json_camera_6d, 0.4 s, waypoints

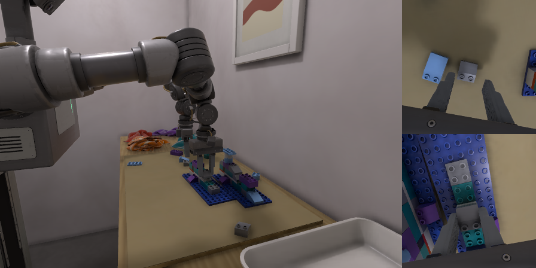R 18 135 780, 0 98 20, -92 8 -39, 31. L -66 87 1000, 0 98 20, 15 20 -97, 43. Base. Camera 361, -1 -98 -20
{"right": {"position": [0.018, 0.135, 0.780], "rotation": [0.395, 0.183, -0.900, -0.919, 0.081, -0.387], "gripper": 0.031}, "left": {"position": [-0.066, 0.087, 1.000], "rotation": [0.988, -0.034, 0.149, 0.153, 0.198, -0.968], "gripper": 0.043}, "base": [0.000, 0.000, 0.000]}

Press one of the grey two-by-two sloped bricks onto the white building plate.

{"right": {"position": [0.018, 0.135, 0.780], "rotation": [0.395, 0.182, -0.900, -0.919, 0.080, -0.387], "gripper": 0.000}, "left": {"position": [-0.066, 0.100, 1.005], "rotation": [0.988, -0.035, 0.151, 0.155, 0.199, -0.968], "gripper": 0.043}, "base": [0.000, 0.000, 0.001]}
